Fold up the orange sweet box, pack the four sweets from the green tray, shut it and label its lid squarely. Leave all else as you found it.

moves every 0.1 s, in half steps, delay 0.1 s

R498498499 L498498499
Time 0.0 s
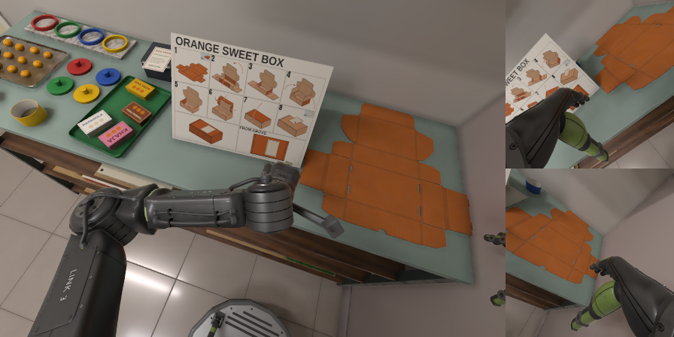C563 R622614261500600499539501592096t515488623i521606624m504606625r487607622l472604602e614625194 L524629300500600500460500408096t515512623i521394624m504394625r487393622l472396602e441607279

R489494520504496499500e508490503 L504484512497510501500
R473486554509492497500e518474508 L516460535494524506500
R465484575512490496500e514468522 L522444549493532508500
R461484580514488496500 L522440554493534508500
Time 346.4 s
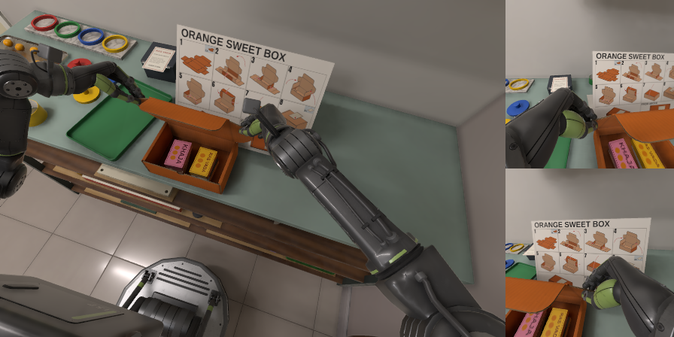C563 R502616338442577527542500591002t515537625i521553626m504556626r488561622l472553610e557571236 L434615358564576492486502401002t515461625i521446626m504442625r487434622l472446609e354636311

Rt505534482i499484491m500491495r500496498 Lt505462478i498521489m501512495r501505499
Rt505536480i498481490m501489495r500496499 Lt505464479
R501498498i500480490m501488494r500496499l501499500 Lt505465480r500503499
Ri501479490 Lt505466480m500512494r500503499
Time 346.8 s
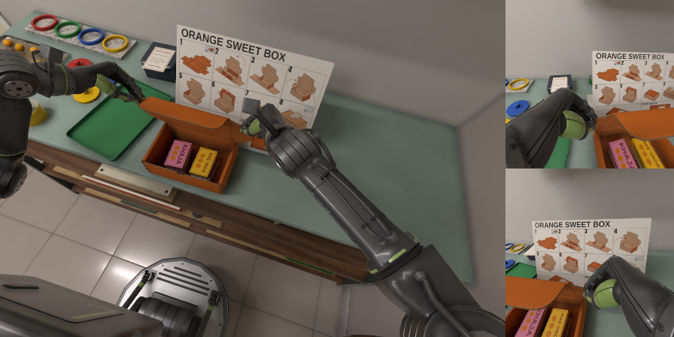C563 R502616339442577527541499591000t514541623i518552625m504556625r488559621l472552610e556570236 L434615358564576492486502401000t515458623i522447625m504443625r488439621l472449609e354636311

hold
Ri498480490r500496499
hold
hold
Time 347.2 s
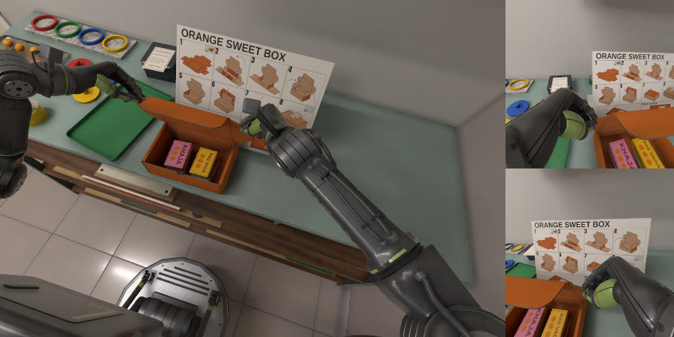C563 R502616339442577527541499591000t515541623i522552625m504555625r487558621l473551610e556571236 L434615358564576492486502401000t515458623i522447625m503444625r488441620l472449609e354636311

R498498493498508499500 L497498497500492500500
R495500490498522499500 L497498491500480500500
R494500487500532500500 L498500487498470499500
R492500487499536502500 L498500487498466499500
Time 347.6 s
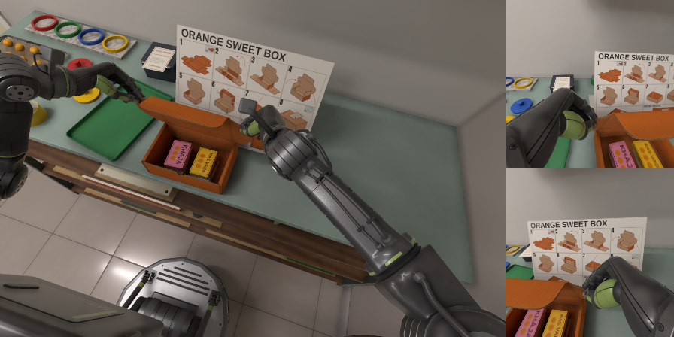C563 R502616338444577531548500588000t515541623i521552625m504555625r487558621l473551610e556570236 L434615358565576497493502400000t515458623i522447625m503444625r488441620l472449609e355636311

R492500487499536502500r501495498 L499500485500466500500
R489500488500536500500 L501500485500466500500
R487502489500536500500e482478536 L503500484498466499500
R485502489497536501500 L504500482498466499500
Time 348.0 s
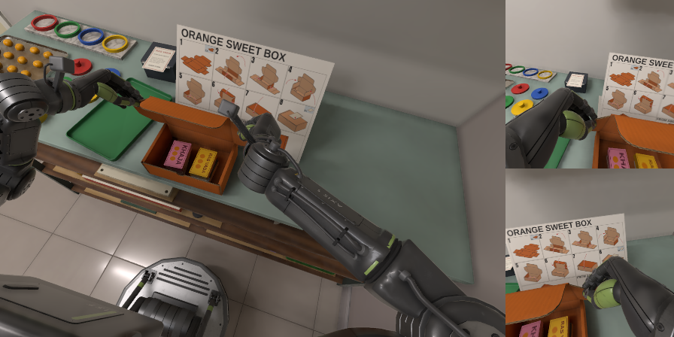C563 R501616336455576546570499571000t515541623i521552625m504556625r488559621l473551610e555570239 L434616356564576514519502402000t515458623i522448625m503443625r488440620l472449609e359637311

R483502488497534501500 L504500480498466499500t507467481i497521489m502513493
R481502487499534502500 L507500479498464499500e537488515
R478502489497532501500 L518496477500470500500e505446535
R473502491498528499500 L521496475500476500500e464384558
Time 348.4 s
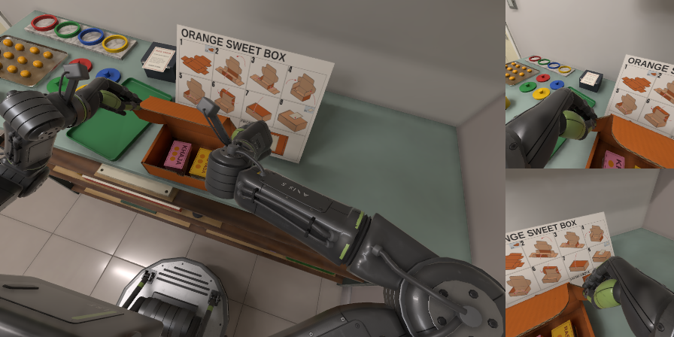C563 R499617334468576557586499550000t515541623i521552625m504556625r488558621l473551610e551565248 L434616353558575530545501411000t515458623i521447625m505443625r488440620l472449609e367637314

R469502492498524499500 L518500477498478499500e455350559
R473504493497516501500t505532481i498477488r500498499 L509502486498482499500t506468482i498524488e475376538
R484502497497506501500 L504500493e491438514
R491502497t503531482i498475487m501490495r500499500 L504500495497500501500
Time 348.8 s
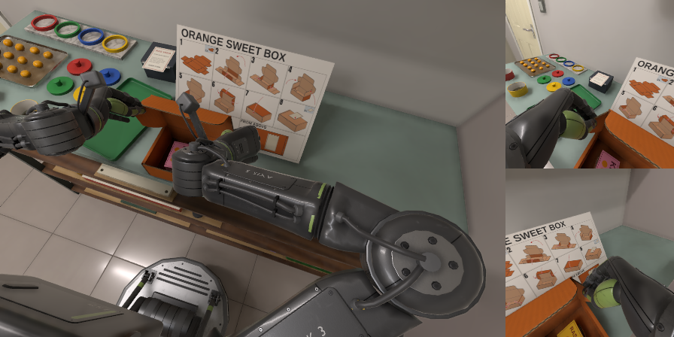C563 R495617333480576562594499533000t517543623i521555626m504554625r488554620l473551610e543561258 L437616350552575541561501420000t516457623i521445626m505445625r488442620l472449609e360611324

hold
hold
R481502500497502501500t502525487i499481491m500493496 L516500491498498499500t504475487i499519491m499509495r500500501e514464509
R470502501497508501500t500518492i499485494m500495497r500501501 L525500487498492499500t503482493i499515494m499507497r500499501e522432516
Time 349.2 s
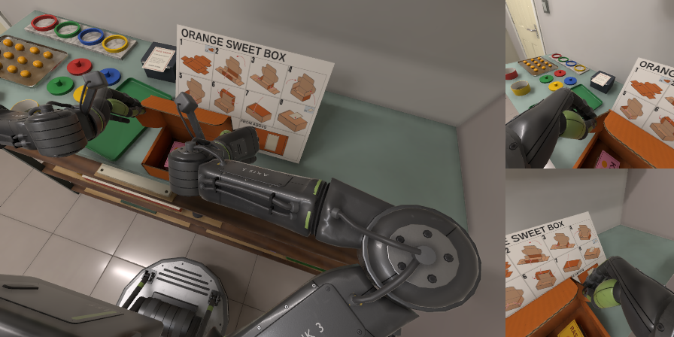C563 R495617333480576562595499532000t517543623i521555626m504554625r488554620l473551610e543561259 L437616349551575541562501421000t516457623i521445626m505445625r488442620l472449609e360609324

R465504505497508501500t500511496i501488496m500497499 L529500489498494499500t502489496i500512496m499504498e527438513
R470504509t499507498i503489497m500499500r500502501 L528500491498496499500t502492497i501510496m500502499e531462508
R477504505497500501500t496505498i500490497m500501501 L519500494t500493498i500510497m500499501e520482504
Rt493505498i499490497m500502501 Lt498495498i499510497r500499501
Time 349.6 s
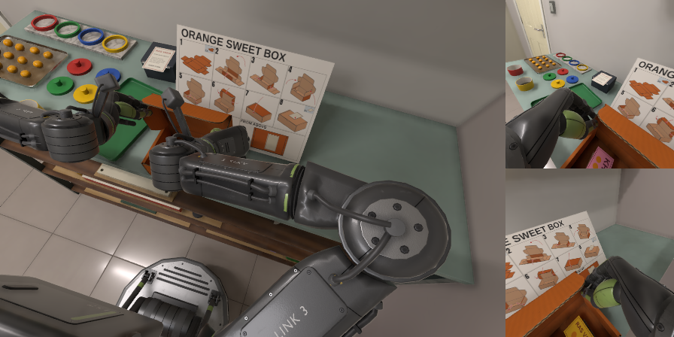C563 R490617334485576563597499525000t520540624i521557627m504552623r488555621l473551610e537559265 L441616348549575545567501426000t519459624i521443626m504448623r488441621l472449609e365597327

Rt492504498i500491497 L505502497497504501500t497495498i499509497
Rt493504498m500502500 Lt496495498i500508497m500499500
Rt494504498i500492497r500501500 Lt496495498
R493502502499494502500t496503499i500495498 L503500499498504499500t498497499i500504499
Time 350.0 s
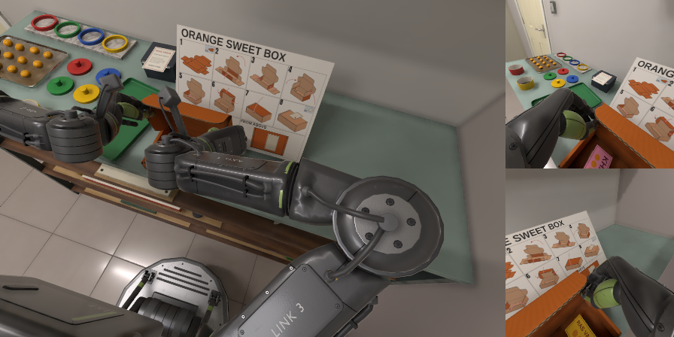C563 R489617334485576563597499524002t519538624i521558627m504554624r488556621l473551610e536559266 L442616348548575545567501426002t519461625i520444626m504446624r488440622l472449609e366596327

R498502499499490502500t499501500i500499500m500499500r500499500e513512492 L498500499498508499500t500499500i500501500
R503502497498488499500t500499500i500501500m500501500r500501500l500502500e523520487 L493500502497512501500t500501500i500498500m500499500r500498500l500498500
R508502496498486499500t500497500i500503500m500503500r500504500l500504500 L489502501499514502500t500504500i500497500m500496500r500496500l500496500
R509502497498486499500t499492500i499509500m500508501r500509500l500509500e526522479 L489500503500512500500t499508500i499491500m500492501r500492500l500491500
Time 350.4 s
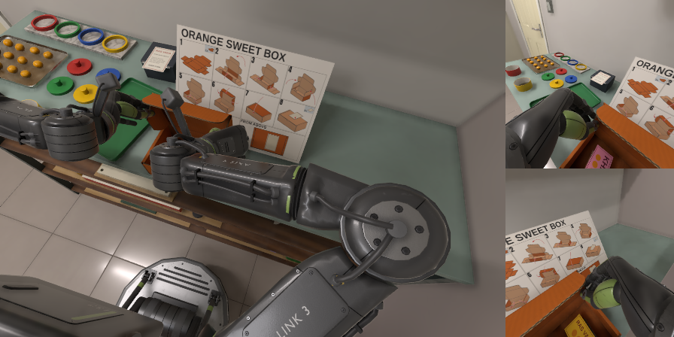C563 R490617334482576562596499528004t520537625i521559627m504554624r488556621l473552610e539561264 L441616348550575543564501423003t519462625i521442627m504446624r488440622l473448609e363596327

R509500497500488500500t498481500i499522499m500517501r500515501l500523500 L489498503500510500500t498519500i499480498m500483501r500481500l499480500
R510500495500488500500t497483500i500519498l500522500 L487500502500512500500t497517500i500478498r500485500l499482501
R511500493500488500500t497488500m500511500r500512500l499515499 L485500499500514500500i501488499m500488500r500493500l498484500
R512500489501482498500i501500499m500507500l500507499 L484502497499518502500t498505500i501499500m500493500l501491499
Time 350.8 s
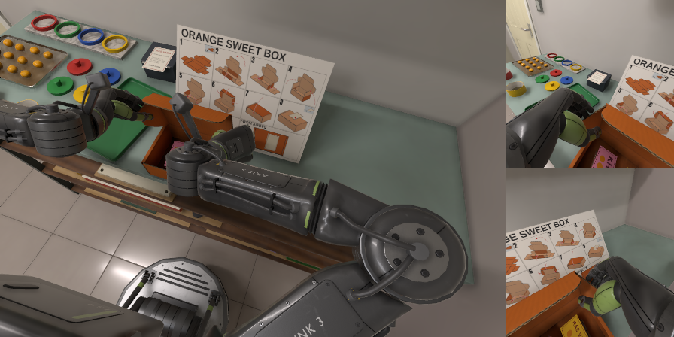C563 R492617333477577560593499537037t517522625i520577626m504570625r488570622l473572610e544565259 L439616349553576538557501418036t517478625i520424625m504430625r488423622l472430610e356597325

R512504483499474496500i501496500m500504500 L479504493501526504500i501504500l501495499
R512506477497468495500 L476506490503532505500i500504500
R512506477499466496500 L477506488503534505500i500502500
R515504482500466494500e529518438 L478506491502532507500
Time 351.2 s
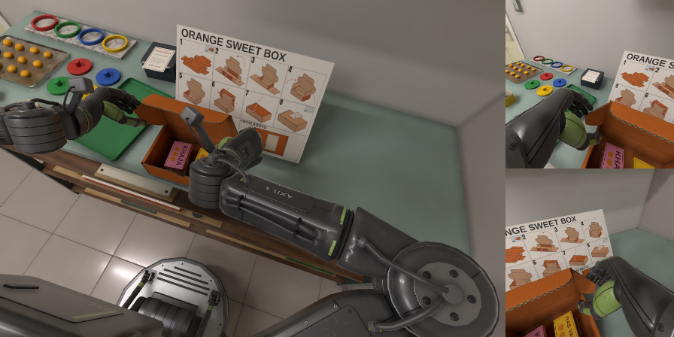C563 R495619330468578554584498554044t516517625i521577625m504576625r488577621l472579609e551568249 L435618347558577528541503409045t516483625i521423625m504424625r488423622l472422609e344598321

R519502487497468491500 L477504499503532509500
R522500492495468490500 L477500505503532509500
R523498495495468490500 L475498511503532511500
R524494497497468489500 L477496513503532511500
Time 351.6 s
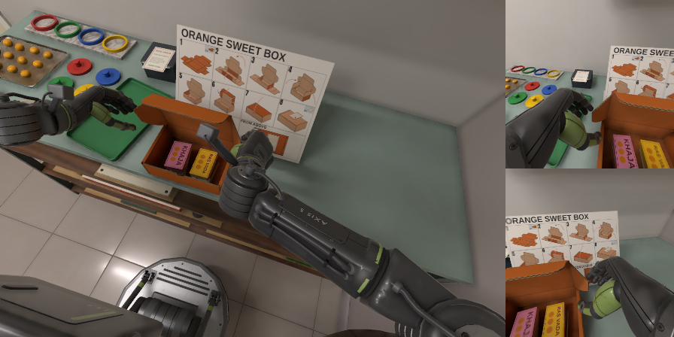C563 R498620327460581543568495573044t516517625i521576625m504576625r488577621l472579609e557572236 L430619346558580515517506402044t515483625i521424625m504423625r488423622l472422609e331597314

R524494504497470489500 L482494517505530510500
R522494511500470487500 L489492522507530511500e480488485
R518494521502470488500e500494494 L495492528507530511500e491486495
R518492527503470486500 L500492532509530511500
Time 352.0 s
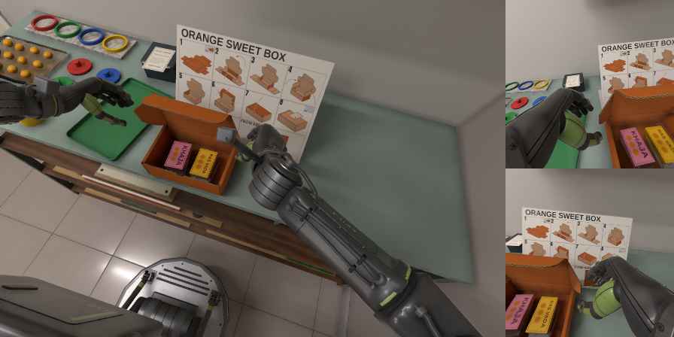C563 R503619327458585532548491587044t516517625i521576625m504576625r488577621l472579609e559574230 L426619350553585504492510401044t515483625i521424625m504423625r488423622l472422609e324595308

R517490531503470484500 L503492535511530510500
R512494527503474486500 L503494530509526509500
R506494513 L501494515
R502496501
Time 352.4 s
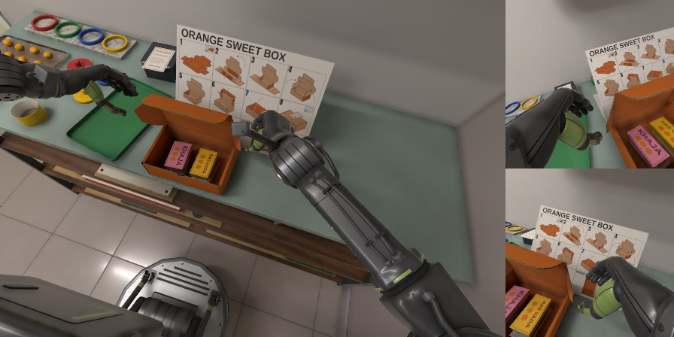C563 R507618334461589524527486595044t516517625i521576625m504576625r488577621l472579609e558572232 L427618357547588499470515406044t515483625i521424625m504423625r488423622l472422609e325594309

hold
hold
L498498499
R498498499500498500500 L500498500500502500500
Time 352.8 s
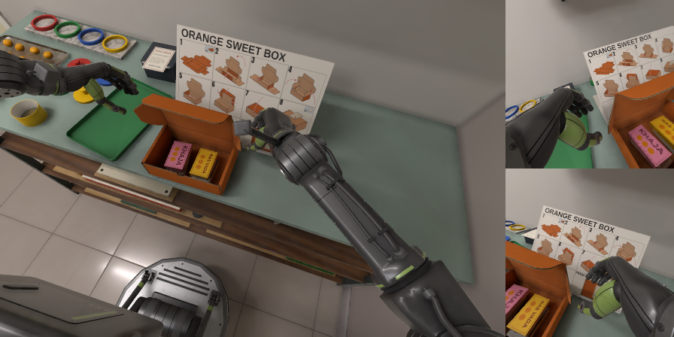C563 R508618334461589524525486596044t516517625i521576625m504576625r488577621l472579609e558572232 L427617358546589499469515406044t515483625i521424625m504423625r488423622l472422609e325594309

R489498509502488494500 L515498501506512502500
R475496519506474489500 L532494500511524506500
R468494525506466487500 L542494501512532508500
R470494526506466487500 L542494501513534506500
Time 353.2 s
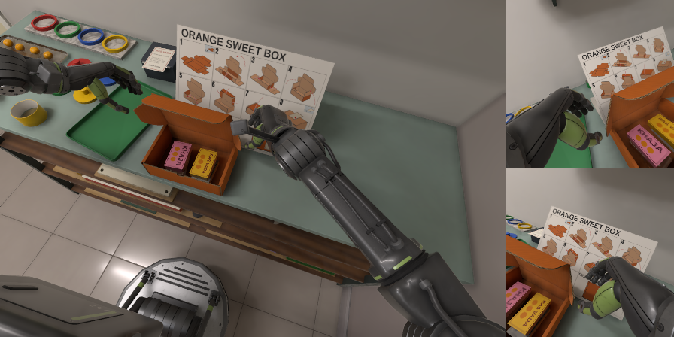C563 R505618336462590521515483597044t516517625i521576625m504576625r488577621l472579609e557571235 L430617358544590498460518410044t515483625i521424625m504423625r488423622l472422609e328594311

R468494515508468488500e487490532 L538496494515532507500
R463494503511470487500 L534496482515528505500
R460494493511472487500 L530496472515528505500t500500499
R457496490510474489500 L529496470513526504500
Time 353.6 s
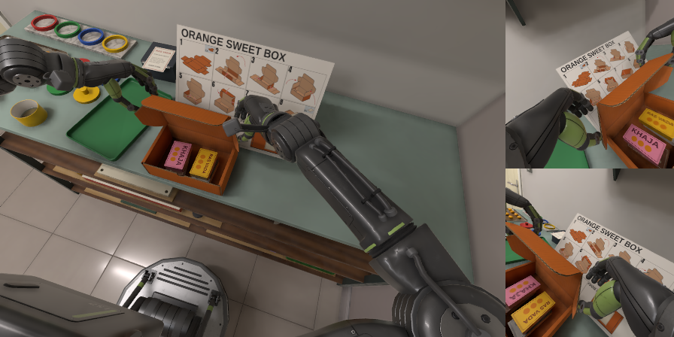C563 R498617340466592518489477597044t515517625i521576625m504576625r488577621l472579609e554569241 L439617357539592497438524425044t515483625i521424625m504423625r488423622l472422609e334594315

R459498497506478494500 L532496475509522503500e521494513
R463500504503482497500t501501499 L534498482504518499500
R470506494503490499500 L522506478503512499500t502498500
R483514475505498497500 L502514469507502498500t502496500m500501500r499505500l500505500
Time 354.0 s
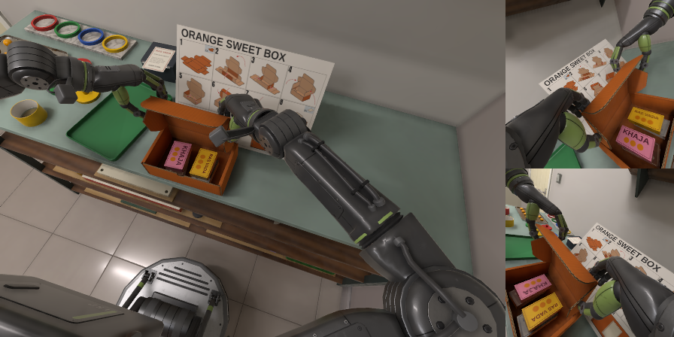C563 R489617340469593516471474592046t514515625i521576625m504576625r488577621l472579609e553570246 L445616352536593498426528439047t513485624i521423625m504423625r488423622l472422609e338593318

R489520465508502496500t502502500r500499500l500498500e507494479 L491520463509498499500t502490500i500504500m500502500
R489522463508502496500t501505500i500498500m500499500r500495500l500494500e506498483 L489522463507498498500t502485498i500507499m500504499r500504500
R489522465507500498500t502509500i500496500m500498500e508506484 L491524465507498498500i500508499
R490524467507502498500t502512499i499494500m500497500 L489528469506498500500t501492499m500503500r500503500l500503500
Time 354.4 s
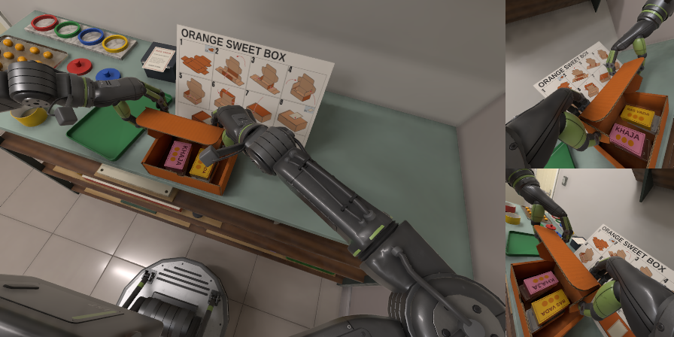C563 R487621334471593521469470590045t514517624i521576625m504576625r488575621l472577609e554570242 L445620345538593503426532441041t514480624i521424625m504425625r487428622l472426609e334595316

R491528470505502497500t502508500i500496500m500499500 L491530470t501498500i500505500
R492528472t501505500i500496500m500498500r500497500l500497500 L491530472504500501500t500501500i500504500
R494530475503500499500t501502500m500498500r499496500 L489532475504498499500t501501500i500502500m500499500
R493532477505502497500t501501500l500497500 L491534478504498499500t501501500
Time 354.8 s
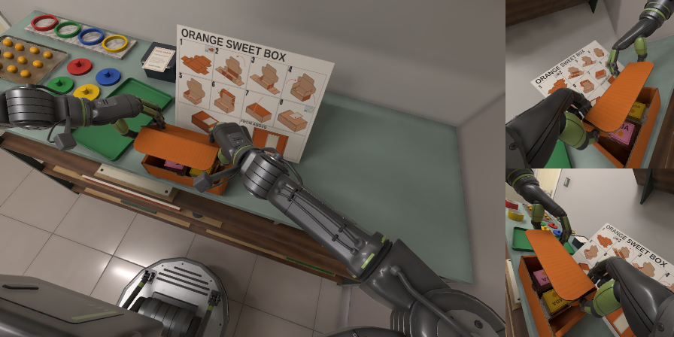C563 R485627328472593525470467589037t514522624i521575625m504574625r488571621l472573609e557575239 L443626339538592507426534442036t513477624i521426625m504428625r487431622l473429609e331599313

R497522484t502500500i500498500 L494524485t502501500
R498508493 L498508493i500501500m500499500
R499500497m500501500
Rt503501500
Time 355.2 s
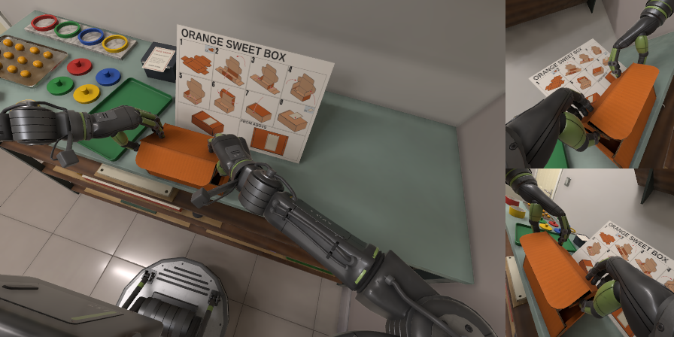C563 R485632324473592527470465589038t513520625i521574626m504572625r487568621l472570609e558580237 L442631337538592509427536442040t513481624i521426625m504427625r487431622l473429609e329602311

Rt502501500i500499500 L499496497t502499500
R501498496t501501500m500499500 L487468494t501500500
R506500496t500499500i500501500m500499500r500501500l500501500 L472434489t500501500i500499500r500499500l500499500
R510500495t500497500i500503500m500502500r500503500l500503500 L473424480t500503500i500497500m500497500r500497500l500497500
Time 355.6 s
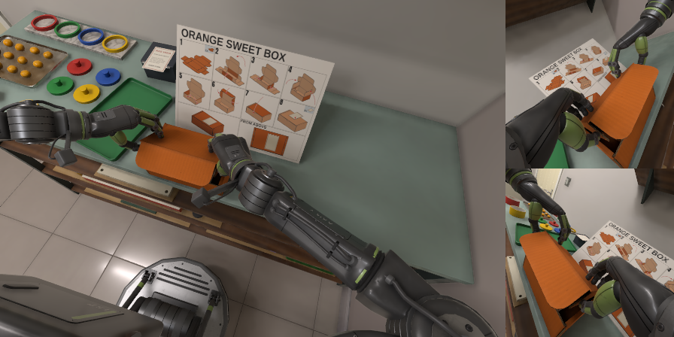C563 R485632325473592527470465589039t513520625i522575626m504573625r487568621l472570609e558580237 L441629336538592509427536442040t513482624i521426625m504427625r487431622l473429609e328601311

R510500495t500495500i500504500m500505500r500505500l500505500 L486436472499498502500t500511500i500488500m500488500r500487500l500483500
R506498496t502493500i500506500m500508500r500511500l501510500 L501458473497492503500t501522501i500478500m500479501r500477501l499474497
Rt502495500i499505500r500510500 L511476478496484507500t502523500i500477500m500477500r501479501l499476494e530476525
Rt502498500i499503499m500503500l500507500 L521490482494478511500m500483500r500482499l500487495e551474536
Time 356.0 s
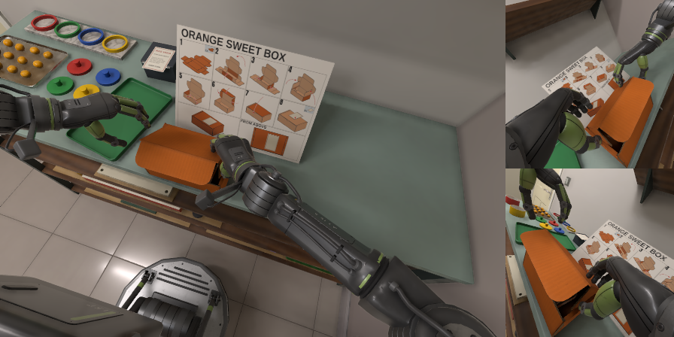C563 R486632324473592527470465589049t513515625i522580626m504577625r487574621l472576609e559580235 L437616331537593509428534440063t513492624i521413626m504415626r487418622l472412609e326594310

L525498481494472513500r500488499
L527502482493468515500
Ri500499500 L530502480493466515500
Ri500498500 L530502480495468515500
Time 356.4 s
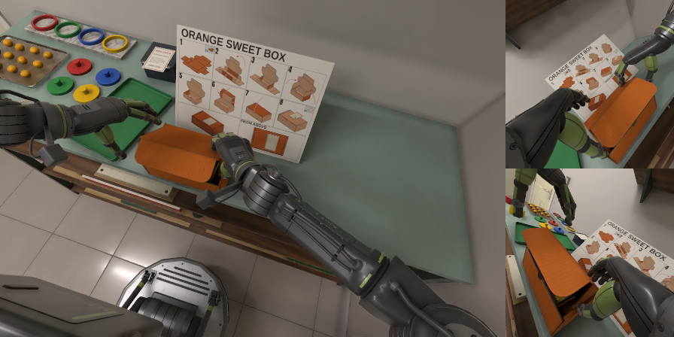C563 R487632324473592527470465589054t515513625i521584625m504580625r487581621l472582609e559580235 L442615328526596511439525424095t515508624i521398625m504398626r487399622l473401605e340589319

Ri500497501 L530502480495468515500
L530504480493468515500
Ri500496500 L527508482493468515500
Ri500496500 L522512486496474511500e572466505
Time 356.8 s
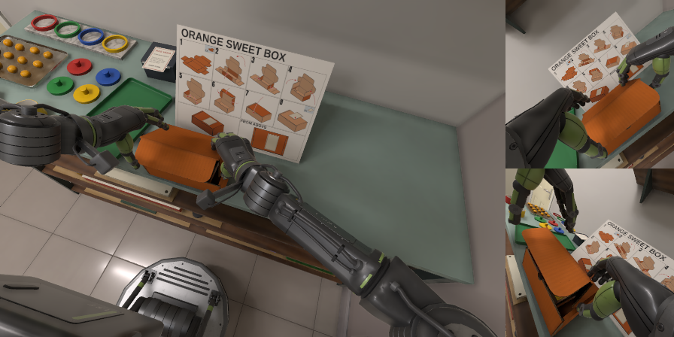C563 R487632324473592527470465589054t515513625i521584626m504580625r487581621l472582609e559580235 L448616324512599511458515410095t515508624i521398625m504398626r487398622l473401605e362583326

L516520491499480508500e553464499
Ri500496500 L508528496505488504500e532486500
L504534501509496499500e514508503
Ri500495500 L499526502507500498500
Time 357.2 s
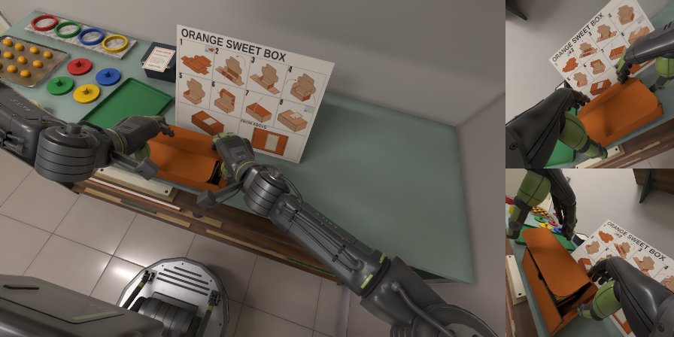C563 R487632324473592527470465589054t515513625i521583626m504580625r487581621l472582609e559580235 L452621322504599512472512405095t515508624i521398625m504398626r487398622l473401605e374577327

hold
hold
R499500497i500495500
hold
L498498499498500499500t500490501i500509500m500508500r500507500l500508503
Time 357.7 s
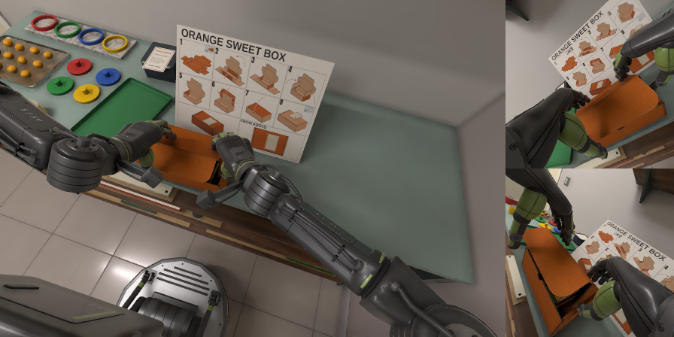C563 R487632324473592527470465589053t515513625i521582626m504580625r487581621l472582609e559580235 L452625323504599515472515405095t515508624i521398625m504398626r487398622l473401605e375579327

Ri500495499 L499498504493500502500t500486501i500512500m500511500r500511500l500511504
Ri500494499 L498500506493500502500t500487500i500511500m500511500r500511500l500512503
L500502506503500499500t500490500i500510500m500512500r500511500l499511500
L500506506514500496500t500503500i500506500m500512500r500511500
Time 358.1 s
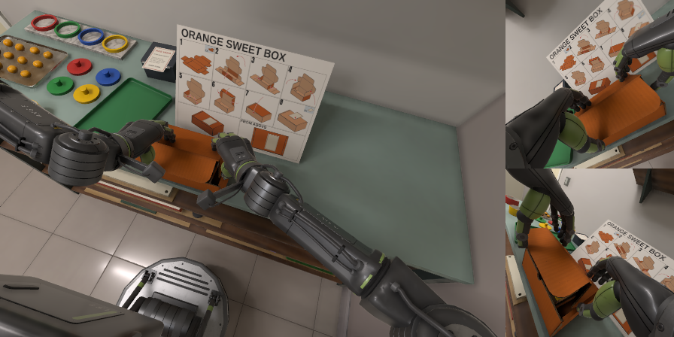C563 R487632324473592527470465589053t515513625i521581625m504580625r487581621l472582609e559580235 L453625323503599511472512405073t515497625i521410626m504408626r487408622l473415610e374579327

L501508509521500494500i500497500m500512500r500511500l499504498
L501508509523500493500m500508500r500512500l500501499
Ri500498500 L499506508517500493500t501489500i500504500m500499500r500502500l500497500
L500504506512500496500t501486500i500509500
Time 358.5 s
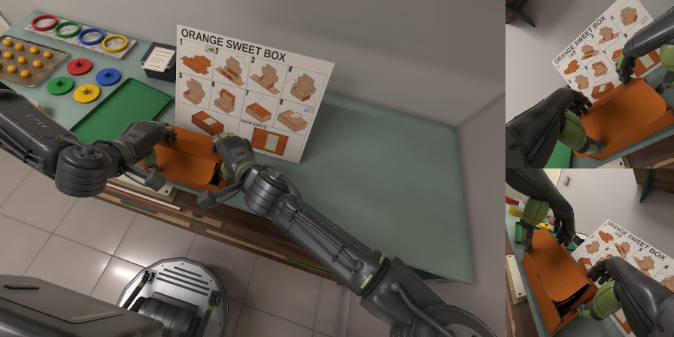C563 R487632324473592527470465589052t515513625i521579625m504580625r487581621l472582609e559580235 L453626326507597524473525407068t515500625i521411626m504422626r487422622l473422609e375580327

L500504506509500497500t501489500i500507500
Ri500499501 L500504506507500498500t500491499i500505499m500501499r500501500l500502500
L500502506505500497500t500490499i500505499m500504499r500504500l500504500
Ri500499501 Lt501489499i500506499m500505499r500505500l500505500
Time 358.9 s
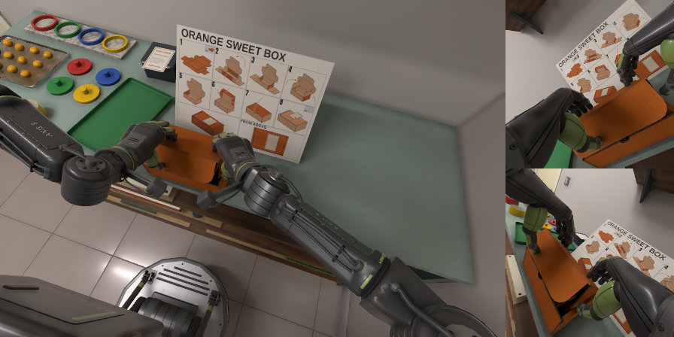C563 R487632324473592527470465589052t515513625i521580625m504580625r487581621l472582609e559580235 L454628328509595531473532409056t515490625i521419626m504419625r487421622l473419609e376581327

Ri500499500 L499500502503500499500t501488499i500507500m500506500r500505500l500505500
Lt501494500i500504500r500505500l500504500
Ri501500499 Lt501495500i500503500m500504500r500505500l500504500
L498498499t501495500i500504500m500504500r500502499l500504500
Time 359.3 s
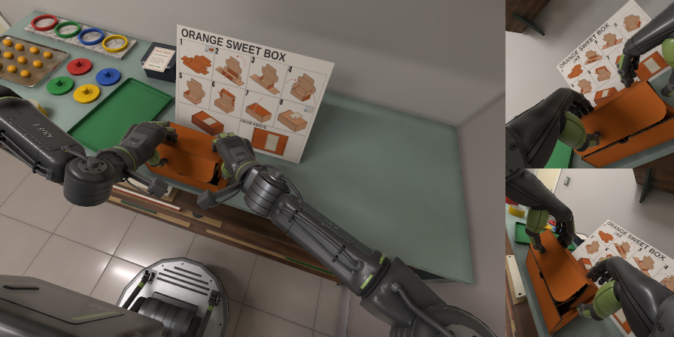C563 R487632324473592527470465589052t515513625i521580626m504580625r487581621l472582609e559580235 L454628328510594533473534410042t515482624i521426625m504425625r487426622l473425609e376582327

R498498499i501501500 L500498500m500504500r500502499
R497500501i500501500 L503502505t501493499l500503500
R497502503 L506506508t501492499i500503500m500504500l500503500
L504506508504500499500
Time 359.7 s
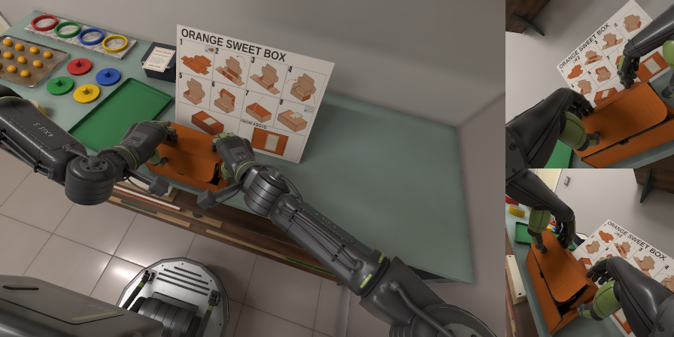C563 R487632324473592527470465589053t515513625i522581625m504580625r487581621l472582609e559580235 L455628329510594533473534410039t515481624i521428625m504427625r487429621l473430609e376582327

R499498502 L501506504509500499500i500503499m500505499l500502500
L499506502509500497500t500494499i500503499
L499508504509500497500t500493499l500501500
Ri500499500 L499508504509500497500i500501500
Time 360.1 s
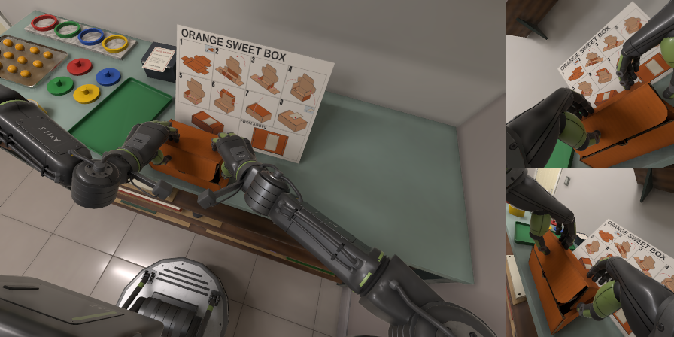C563 R487633324473592527470465589053t515513625i521581625m504580625r487581621l472582609e559580236 L456629330511592538474540412035t515480624i521430625m504429625r487429621l473432609e377582328

L499508504509500497500
L499508504509500497500
L497508503508500496500i500502500
L497504501
